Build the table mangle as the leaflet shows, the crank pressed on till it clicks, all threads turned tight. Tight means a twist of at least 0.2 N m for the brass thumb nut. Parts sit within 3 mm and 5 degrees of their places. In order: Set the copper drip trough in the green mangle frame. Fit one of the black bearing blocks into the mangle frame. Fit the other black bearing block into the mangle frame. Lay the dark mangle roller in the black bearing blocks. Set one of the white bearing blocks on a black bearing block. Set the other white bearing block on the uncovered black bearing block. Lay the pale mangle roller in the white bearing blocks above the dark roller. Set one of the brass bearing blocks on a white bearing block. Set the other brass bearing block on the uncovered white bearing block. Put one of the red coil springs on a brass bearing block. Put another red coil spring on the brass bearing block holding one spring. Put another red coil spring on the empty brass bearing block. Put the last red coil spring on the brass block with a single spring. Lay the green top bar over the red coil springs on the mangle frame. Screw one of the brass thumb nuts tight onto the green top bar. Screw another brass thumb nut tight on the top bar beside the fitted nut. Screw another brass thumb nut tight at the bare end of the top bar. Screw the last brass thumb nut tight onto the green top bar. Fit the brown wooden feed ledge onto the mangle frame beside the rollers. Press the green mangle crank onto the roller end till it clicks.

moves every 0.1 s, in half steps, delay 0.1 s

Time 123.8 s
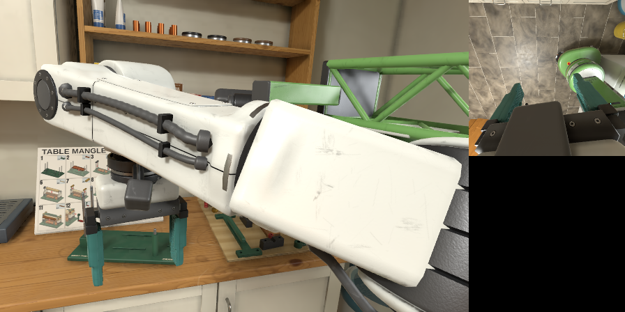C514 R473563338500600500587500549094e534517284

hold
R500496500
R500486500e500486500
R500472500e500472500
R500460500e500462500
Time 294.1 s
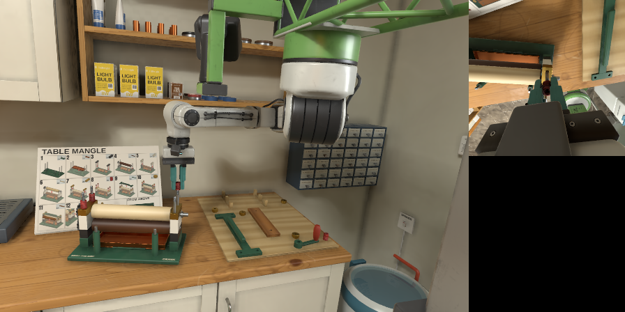C514 R461582469500600500596500529016e544523490

R500526500
R500516500
Re500498500
hold
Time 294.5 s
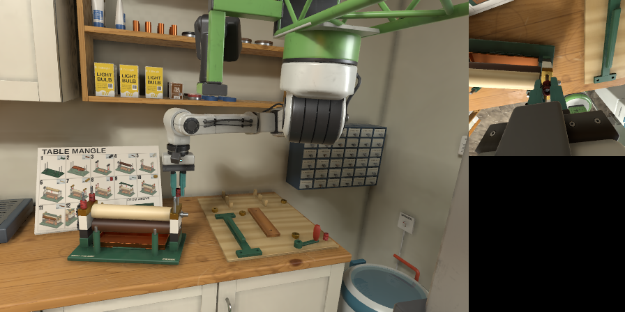C514 R461586469500600500596500529016e544525490

hold
hold
R500506500
R500516500
R500526500
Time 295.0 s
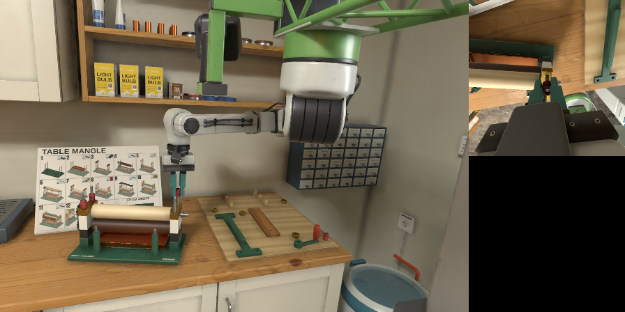C514 R461587469500600500596500529016e544526490

R502530499
R502526499
R500520500501500502512
hold
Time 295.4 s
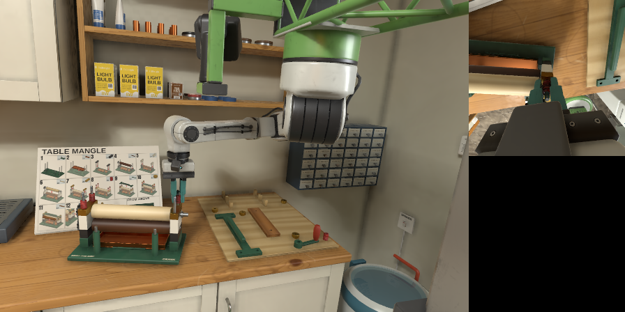C514 R461593469500600500596500529016e545530489

R499502498500500500500
hold
hold
hold
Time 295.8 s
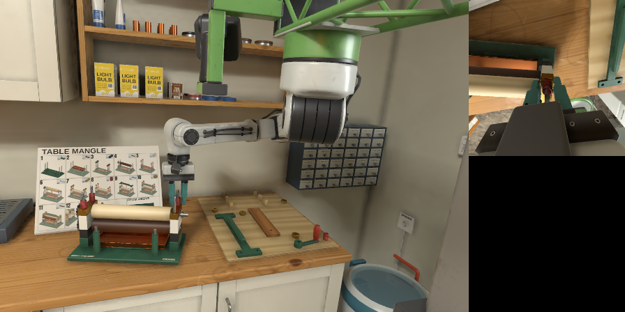C514 R461594469500600500596500529028e545530489

R500500500
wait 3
R500488500
R500474500e499478504
R500450500
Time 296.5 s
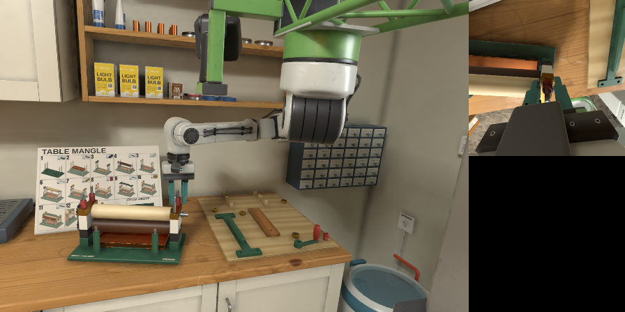C514 R461591469500600500596500529028e545528490

R502430499
R513424500500502500500
R528430504500506500500
R551456510500510500500e552470499
